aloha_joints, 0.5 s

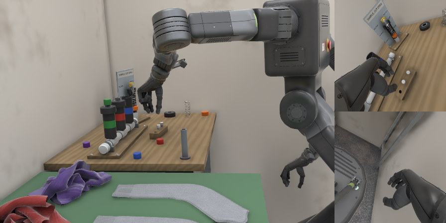R joints -41 14 -6 74 32 6 -17, 59 -280 477, 0 0 -100, 100 0 0, 40, tips 15 20 124, 21 74 126, 4 75 125, -12 75 122, -28 77 109. L joints 94 55 -110 113 51 -49 59, 478 196 904, 0 0 -100, -96 29 1, 27, tips 16 -25 125, 24 -68 126, 6 -68 126, -10 -40 66, -21 -39 59. Torso joints 311. Base. Camera -281 1353 1180, 51 -84 -20, -86 -51 -6
[1.633, 0.952, -1.923, 1.972, 0.896, -0.849, 1.030, 0.29, 0.016, -0.025, 0.125, 0.024, -0.068, 0.126, 0.006, -0.068, 0.126, -0.010, -0.040, 0.066, -0.021, -0.039, 0.059, -0.710, 0.240, -0.105, 1.294, 0.559, 0.112, -0.301, 0.41, 0.015, 0.020, 0.124, 0.021, 0.074, 0.126, 0.004, 0.075, 0.125, -0.012, 0.075, 0.122, -0.028, 0.077, 0.109, 0.311, 0.000, 0.000, 0.000]

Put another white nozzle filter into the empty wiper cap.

[1.522, 0.895, -1.901, 1.994, 0.706, -0.958, 1.295, 0.28, 0.015, -0.026, 0.125, 0.024, -0.067, 0.126, 0.007, -0.068, 0.126, -0.010, -0.040, 0.065, -0.021, -0.039, 0.059, -0.711, 0.240, -0.105, 1.294, 0.558, 0.112, -0.302, 0.41, 0.015, 0.020, 0.124, 0.021, 0.075, 0.126, 0.004, 0.074, 0.125, -0.012, 0.075, 0.122, -0.028, 0.077, 0.109, 0.311, 0.000, 0.000, 0.000]
